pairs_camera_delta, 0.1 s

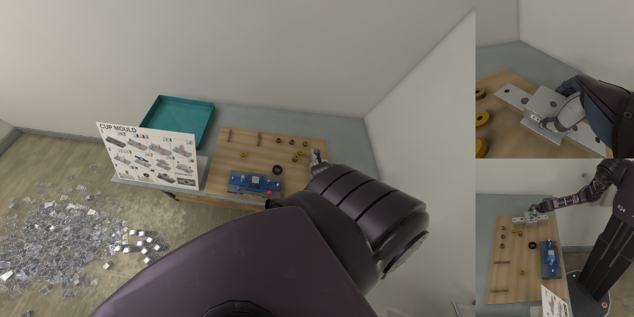R 398 44 742, -1 6 100, 100 -2 1, 49, tips 14 8 105, 16 70 105, 2 70 105, -11 70 102, -24 69 92. Base. Head -28 62. Camera 769, 0 -47 -88

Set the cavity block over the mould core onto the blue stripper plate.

position x=-31 y=-11 z=-37 rotation rx=+0.5 ry=-4.3 rz=-7.9 grip=-14 thumb thumb_x=+5 thumb_y=+55 thumb_z=-27 index index_x=+1 index_y=-31 index_z=-9 middle middle_x=+1 middle_y=-21 middle_z=-6 ring ring_x=+1 ring_y=-9 ring_z=-1 little little_x=+1 little_y=-1 little_z=+0
